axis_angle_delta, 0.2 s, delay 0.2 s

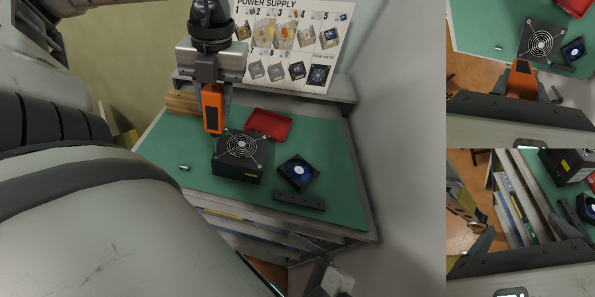R 231 -13 29, 16 76 -63, 86 21 47, 110. L 300 275 275, -1 -1 -100, 50 -87 0, 42. Base. Head 44 51. Camera 95 53 507, 45 44 -78, 69 -72 0

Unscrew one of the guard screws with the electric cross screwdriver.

right position: 0.0 0.0 0.0
left position: 0.0 0.0 -1.1; rotation: 0.62 -0.69 0.38 0.2; gripper: 3.2
base: 0.0 0.0 0.0
head: -0.1 -0.1
